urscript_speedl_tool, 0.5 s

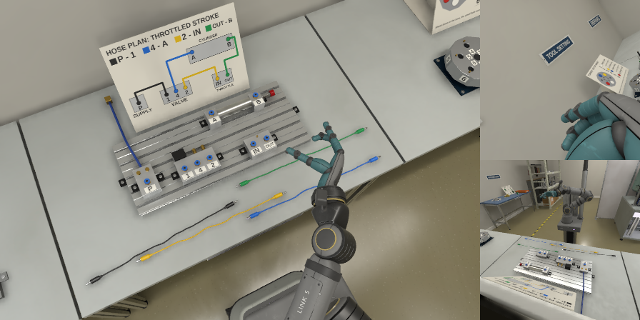R 173 724 346, -60 11 79, 80 3 60, 69, tips 13 -10 103, 15 89 104, 4 54 96. Camera 2048, 4 92 38, 100 -4 0

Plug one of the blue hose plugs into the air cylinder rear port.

speedl(in_tool([0.000, 0.000, 0.000, 0.00, 0.00, 0.00]), a=5)
rq_move(62)
set_thumb([0.000, 0.000, 0.000])
set_index([0.000, 0.000, 0.000])
set_middle([0.002, -0.001, -0.027])
